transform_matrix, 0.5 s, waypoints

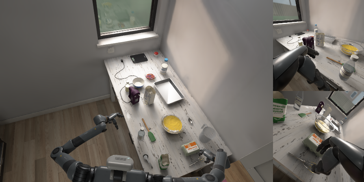R 376 -659 123, 0 1 -100, 87 50 0, 47, tips 17 15 123, 26 78 125, 6 79 124, -15 79 121. L 565 86 243, -10 -59 -80, -98 19 -2, 96, tips 17 13 122, 29 -106 123, 6 -107 125, -18 -107 121. Base. Camera -115 -49 1552, 62 1 -78, 9 -99 6
right matrix: -0.501 0.865 -0.001 0.376 0.865 0.501 0.009 -0.659 0.009 0.003 -1.000 0.123; gripper: 0.047; thumb: 0.017 0.015 0.123; index: 0.026 0.078 0.125; middle: 0.006 0.079 0.124; ring: -0.015 0.079 0.121
left matrix: -0.168 -0.981 -0.099 0.565 -0.786 0.194 -0.588 0.086 0.595 -0.021 -0.803 0.243; gripper: 0.096; thumb: 0.017 0.013 0.122; index: 0.029 -0.106 0.123; middle: 0.006 -0.107 0.125; ring: -0.018 -0.107 0.121
base: 0.000 0.000 0.000

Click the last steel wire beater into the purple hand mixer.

right matrix: -0.500 0.866 -0.002 0.383 0.866 0.500 0.011 -0.655 0.010 0.004 -1.000 0.048; index: 0.026 0.079 0.124
left matrix: -0.168 -0.981 -0.099 0.565 -0.786 0.194 -0.587 0.086 0.595 -0.021 -0.803 0.243; thumb: 0.017 0.014 0.122; ring: -0.018 -0.106 0.121
